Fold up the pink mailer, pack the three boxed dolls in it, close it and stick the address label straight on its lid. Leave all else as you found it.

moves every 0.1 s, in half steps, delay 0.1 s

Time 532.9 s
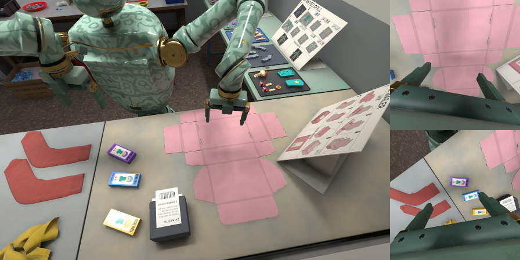C553 R411599352500600500599500486110e342554373 L525624354501600500599499487110e542546421

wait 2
L499502502500498502500
L497506507499494506500e512518507
L494510510500490510500e524532513
R500498502 L490514511501486514500e530544516
L484518510502484518500e534556515
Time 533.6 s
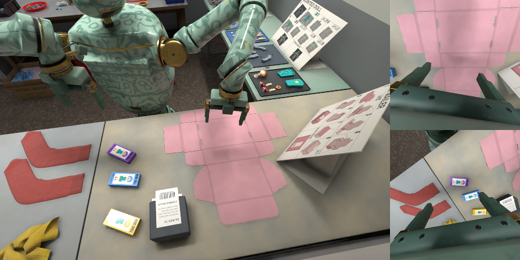C553 R411599352500600500599500486110e343554373 L524626356494600500600506494110e546551423

L474522510503482522500e538568512
L465524508503484524500e538578506
L454524505506486525500e536586494
L440524499508490525500e532594480
L429520494510494524500e526598463
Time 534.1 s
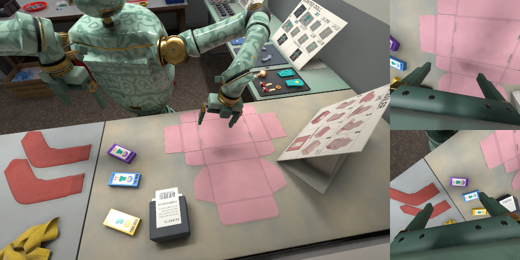C553 R411599352500600500599500486110e342554373 L514633357473596502596527508110e555572423

L422514489511500520500e518594446
L415508489510506516500e507582431
L411500488509510510500e499568418
L409490486507512503500e489558408
L413482487503514495500e477538401
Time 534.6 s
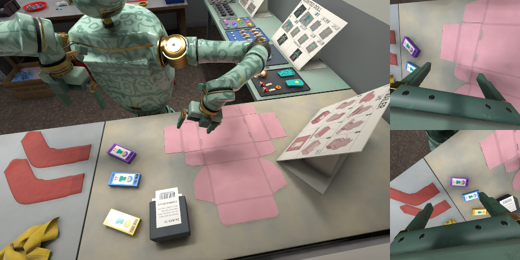C553 R411599352500600500599500486110e343554373 L492634354462592512592538506110e556592405

L419478488500516490500e471516402
L430474490496516484500e464496406
L440470489493514479500e459480411
L449468491491512478500e455464422
L457468493486510476500e454458433
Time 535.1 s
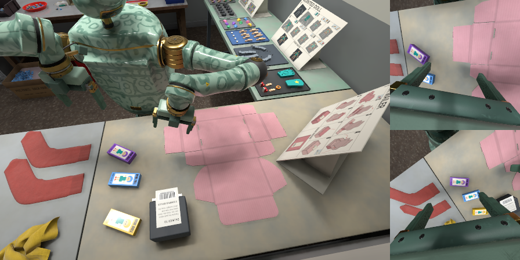C553 R411599352500600500599500486110e343554373 L474628351478597513597523493110e546591381

L466470494486508476500e456454444
L475474491486506476500
L482476492487504480500
L487482497488502484500
L493486497491502490500
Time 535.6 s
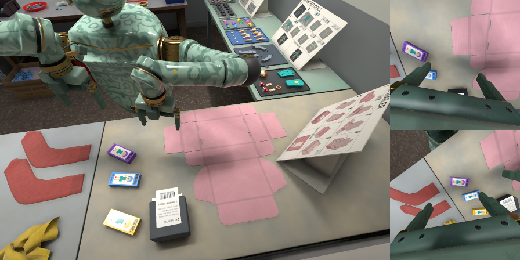C553 R411599352500600500599500486110e343554373 L467622349497600502599503487110e536581370

L496492499495502495500
L498496500498500499500
hold
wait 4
R501500504
R503500505501502498500
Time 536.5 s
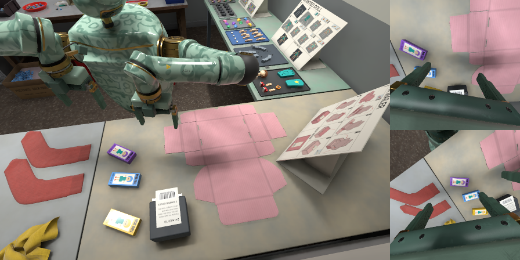C553 R411599352500600500599500486110e343554373 L467621348500600500599500486110e535579369

R508500506504506493500e496504499
R514502509507508488500e494504499 Le500492502
R519502512511512485500e489508498
R524502517516516480500e491510496
R530500522519520477500e485512497
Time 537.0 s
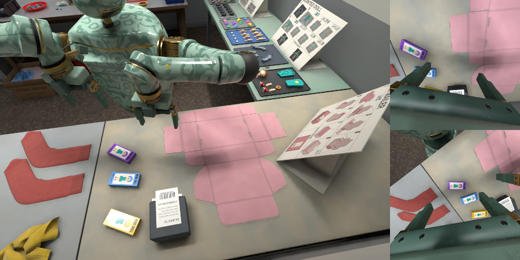C553 R414600354509599506597493478110e341556373 L467621348500600500599500486110e535578369

R536498524523522474500e483518496
R541490525528526471500e485518495
R545482526534532468500e479520497
R550474528541538466500e481520496
R553464527549544462500e476526495
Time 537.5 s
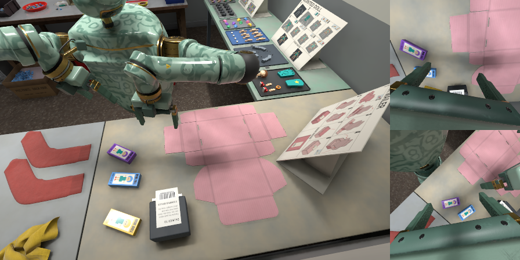C553 R425598360537590523585478452110e337560372 L467621348500600500599500486110e535578369

R554450518555548463500e476528495
R552438513563552463500e474530496 Le500498500
R549426501573556462500e472534496
R543416484582558463500e473532498
R533408466592558462500e471532500
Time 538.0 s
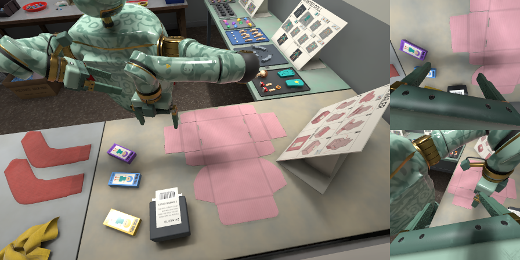C553 R438583363576553537547495412110e330567371 L467621348500600500599500486110e535578369

R522406446602560464500e471536500
R506408421611560464500e469542501
R489420398619558464500e468542503
R471436375627556464500e468542505
R454462363633552463500e469540507
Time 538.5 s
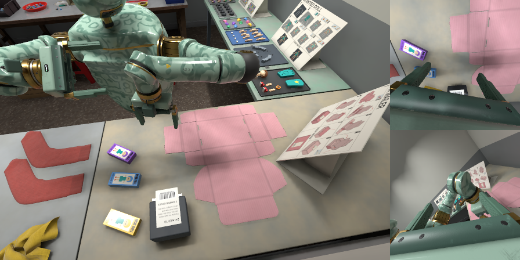C553 R440561344599497511510571431110e323576372 L467621348500600500599500486110e535578369

R439490354637550462500e469542509
R425526353641548461500e468542512
R412558360640548457500
R405594372644548456500
R402622395642546457500e473538515
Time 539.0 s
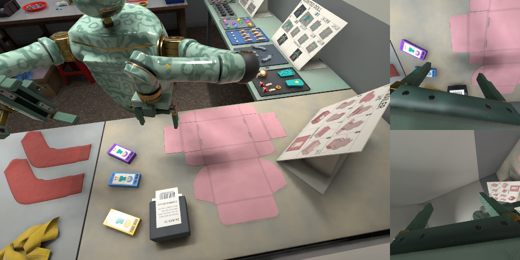C553 R422566307586486452534587535110e315586375 L467621348500600500599500486110e535578369

R402648424642548457500e473538517
R407666460637548460500e473538518
R412670494633548463500e474532520
R420670525630548468500e476530520
R425658548620548476500e481524517
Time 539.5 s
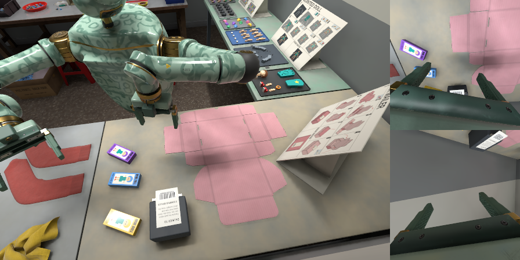C553 R398606295562537431577490564110e308595380 L467621349500600500599500486110e535578369

R433628557601542493500e488510511
R437592554578534511500e499496502
R437562547561526523500e503486497
R439544545550520528500e505484495
R441532545544516529500e506484492
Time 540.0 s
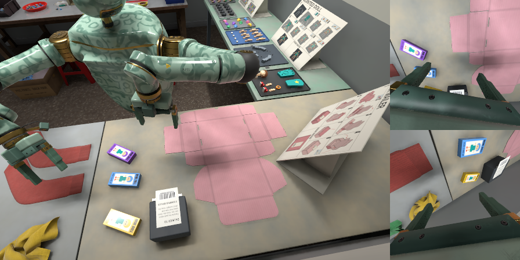C553 R381632308541581458591461513110e307595381 L467621349500600500599500486110e535578369

R442520542539514528500e508486492
R446512541535512525500e507486494
R451504538530510524500e507486494
R454502533526508523500e503488497
R460498530521506522500e503488497
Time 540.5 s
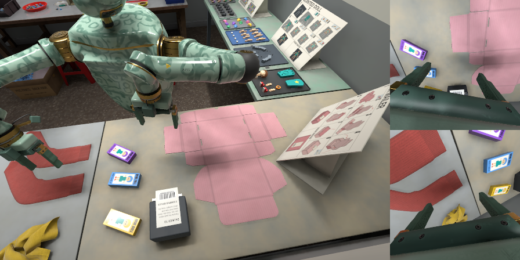C553 R367637319518597483598481492110e308592380 L467621349500600500599500486110e535578369

R465496525519504518500e507490494
R468492522516502515500e503490497
R473492517511502514500e503492497
R476494514509502512500e503494497
R484496510506500509500e503496497
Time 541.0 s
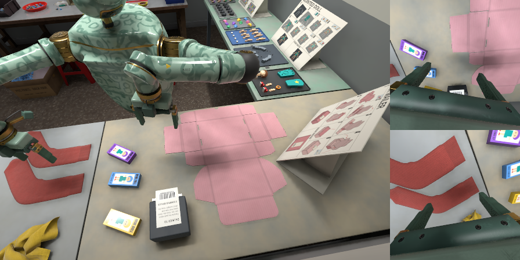C553 R358636325503600497599496487110e308590380 L467621348500600500599500486110e535578369

R490496509505500505500e503498497
R493496504
hold
hold
R500500502
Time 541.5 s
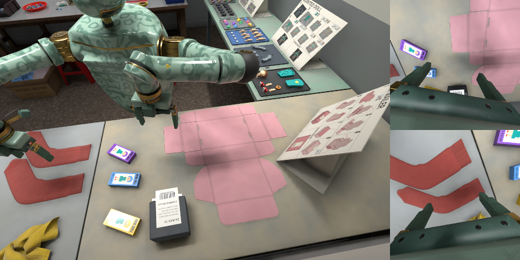C553 R356636326500600500599500486110e308590380 L467621348500600500599500486110e535578369

B499502501
B497506503
B494511506
L504500501500500500500 B490517508
B487523511
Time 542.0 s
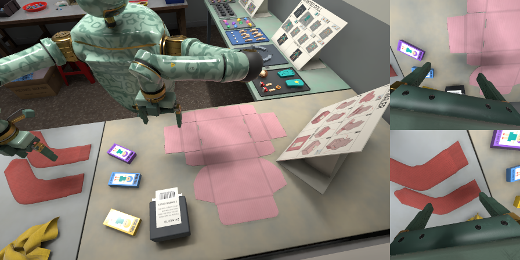C553 R362636327501600500599499488110e314590380 L473621351500600500599500488110e541578372

B483529514
B481533517
B478537519
B477541520
B474545521
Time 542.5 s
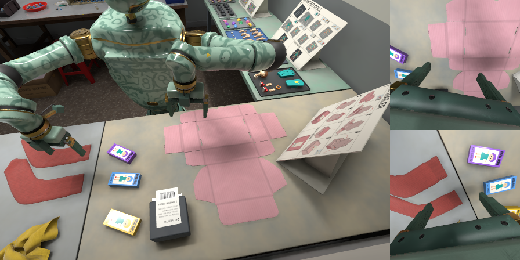C553 R389636331501600500600499494110e338590381 L498621362500600500600500494110e564578388

B473546523
B472548524
B472549525
B471550524
B471549525
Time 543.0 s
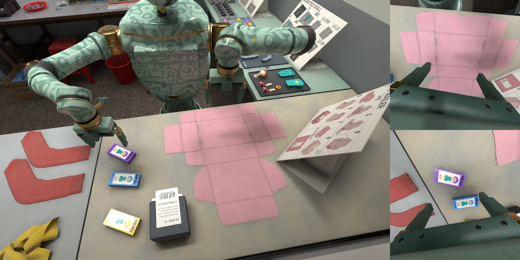C553 R426636340500600500600500503110e371590386 L532621380500600500600500502110e596578412

B472547524
B474545523
B476543521
B477540519
B479536518
